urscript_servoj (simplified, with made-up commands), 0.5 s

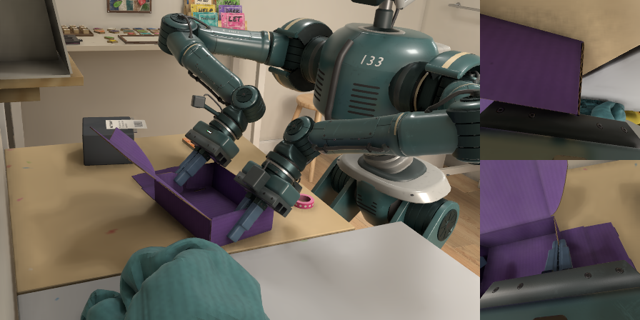R joints 99 28 -110 123 -142 83 -73, 484 -74 839, 76 -2 -65, -2 -100 0, 1. L joints 101 38 -115 124 -139 72 -80, 495 123 821, 70 -1 -71, 1 100 0, 6. Torso joints 254. Base. Camera 963 718 1275, -57 -72 -39, -80 60 7
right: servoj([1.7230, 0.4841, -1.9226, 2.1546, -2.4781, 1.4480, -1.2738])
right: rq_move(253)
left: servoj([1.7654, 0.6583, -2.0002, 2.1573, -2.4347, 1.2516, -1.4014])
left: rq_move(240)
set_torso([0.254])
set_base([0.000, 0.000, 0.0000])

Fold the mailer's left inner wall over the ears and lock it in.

right: servoj([1.7060, 0.4197, -1.8958, 2.1301, -2.4009, 1.6129, -1.1513])
right: rq_move(255)
left: servoj([1.7688, 0.6879, -2.0170, 2.0935, -2.4734, 1.0512, -1.5641])
left: rq_move(255)
set_base([0.000, 0.000, 0.0002])
